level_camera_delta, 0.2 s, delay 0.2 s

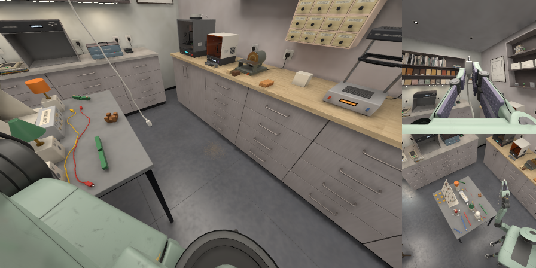R -324 -310 385, -19 -52 84, 98 0 22, 13. Base. Camera 483, 0 67 74, 100 0 0

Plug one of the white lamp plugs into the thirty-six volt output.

R500500500500500500487 B500500500
